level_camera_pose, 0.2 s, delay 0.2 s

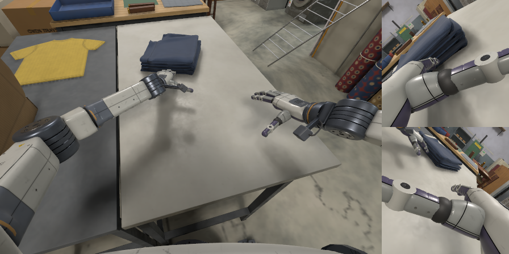R 257 436 381, -14 95 28, -43 -31 85, 96, tips 122 1 32, 26 132 109, 4 139 114, -16 133 108, -36 119 90. L -95 524 635, 4 94 34, -11 34 -93, 96, tips 122 -2 32, 25 -133 108, 7 -135 117, -15 -134 108, -35 -118 91. Base. Head -3 52. Camera 518, 0 78 62, 100 0 0
R564609345486595528457469585096t500500500i500500500m500500500r500500500l500500500 L476631409504594534489534407096t500500500i500500500m500500500r500500500l500500500 B500500500 E500500

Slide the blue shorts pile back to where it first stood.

Rt500500499l500499501 L465631407502594534495534406096t500501500i500500499m500501500r500501501l500499501 B500500470
